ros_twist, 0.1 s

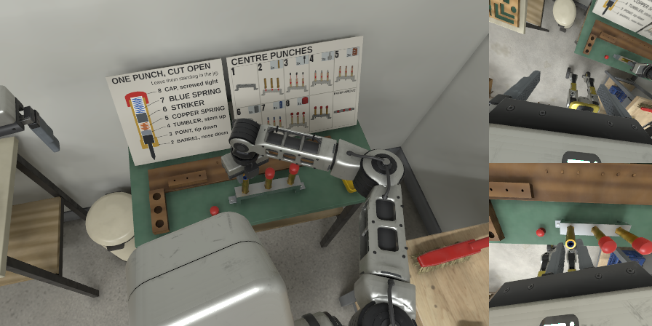R 492 -138 160, 0 0 -100, 16 -99 0, 23. L 472 254 540, 0 0 -100, 0 -100 0, 110. Base. Camera 102 -10 1024, 44 -14 -89, -31 -95 0

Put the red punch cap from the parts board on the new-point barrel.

right_twist: {linear: {x: 0.001, y: 0.000, z: 0.098}, angular: {x: 0.00, y: 0.00, z: 0.00}}
right_gripper: {position: 0.023}
left_twist: {linear: {x: 0.000, y: 0.000, z: 0.000}, angular: {x: 0.00, y: 0.00, z: 0.00}}
left_gripper: {position: 0.110}
cmd_vel: {linear: {x: 0.000, y: 0.000}, angular: {z: 0.00}}
